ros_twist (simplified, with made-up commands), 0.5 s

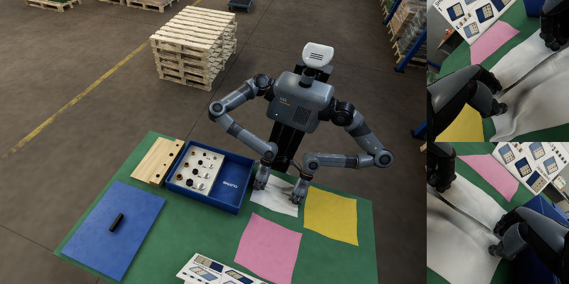R 417 6 857, -8 -1 -100, 99 12 -8, 31, tips 16 21 124, 25 67 123, 6 70 124, -15 73 121. L 396 181 857, -7 -1 -100, -99 -12 7, 31, tips 17 -21 124, 25 -67 123, 6 -70 124, -15 -73 121. Base. Camera 1149 79 1985, -58 -31 -76, -51 86 3

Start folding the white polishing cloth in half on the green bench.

right_twist: {linear: {x: 0.023, y: 0.003, z: -0.003}, angular: {x: 0.00, y: 0.00, z: 0.00}}
right_gripper: {position: 0.039}
right_thumb: {thumb_x: 0.000, thumb_y: 0.000, thumb_z: 0.000}
right_index: {index_x: 0.002, index_y: 0.012, index_z: 0.003}
right_middle: {middle_x: 0.000, middle_y: 0.008, middle_z: 0.002}
right_ring: {ring_x: 0.000, ring_y: 0.000, ring_z: 0.000}
left_twist: {linear: {x: 0.025, y: 0.004, z: -0.001}, angular: {x: 0.00, y: 0.00, z: 0.00}}
left_gripper: {position: 0.040}
left_thumb: {thumb_x: 0.000, thumb_y: 0.000, thumb_z: 0.000}
left_index: {index_x: 0.000, index_y: -0.008, index_z: 0.001}
left_middle: {middle_x: 0.000, middle_y: -0.005, middle_z: 0.003}
left_ring: {ring_x: 0.000, ring_y: 0.000, ring_z: 0.000}
cmd_vel: {linear: {x: 0.000, y: 0.000}, angular: {z: 0.000}}
